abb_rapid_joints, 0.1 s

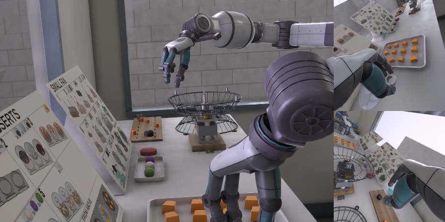R joints 122 70 -79 106 111 -44 -24, 766 -257 183, 20 27 -94, 57 75 34, 18, tips 21 31 153, 23 85 154, 9 54 93. L joints 105 90 -71 89 121 -66 -57, 634 630 68, 0 -1 -100, -65 76 -1, 34, tips 21 -30 153, 34 -84 155, 9 -85 154. Torso joints 278. Base. Camera 707 1263 386, 5 -98 -20, -100 -4 -5
T_ROB_R: MoveAbsJ [121.8,69.6,-78.7,106.1,110.8,-43.6,-23.9], vmax, fine, tool0;
T_ROB_R: g_MoveTo 18.5;
T_ROB_R: Set_thumb [21.3,30.7,153.4];
T_ROB_R: Set_index [23.0,85.2,154.3];
T_ROB_R: Set_middle [8.8,54.0,93.0];
T_ROB_L: MoveAbsJ [105.3,90.2,-71.0,89.3,121.0,-65.5,-57.5], vmax, fine, tool0;
T_ROB_L: g_MoveTo 33.9;
T_ROB_L: Set_thumb [21.2,-30.1,153.2];
T_ROB_L: Set_index [33.9,-84.1,154.8];
T_ROB_L: Set_middle [9.1,-84.6,154.0];
Set_torso [278.2];
Set_base [0.0,0.0,0.0];

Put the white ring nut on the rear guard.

T_ROB_R: g_MoveTo 18.9;
T_ROB_R: Set_thumb [21.5,30.0,153.4];
T_ROB_R: Set_index [22.9,85.1,154.2];
T_ROB_R: Set_middle [8.8,54.1,93.2];
T_ROB_L: MoveAbsJ [105.1,91.0,-69.4,96.8,117.0,-62.1,-47.2], vmax, fine, tool0;
T_ROB_L: g_MoveTo 19.5;
T_ROB_L: Set_thumb [24.2,-52.1,148.2];
T_ROB_L: Set_index [32.5,-73.6,152.1];
T_ROB_L: Set_middle [8.1,-74.6,151.0];
Set_base [-0.1,-0.1,0.0];
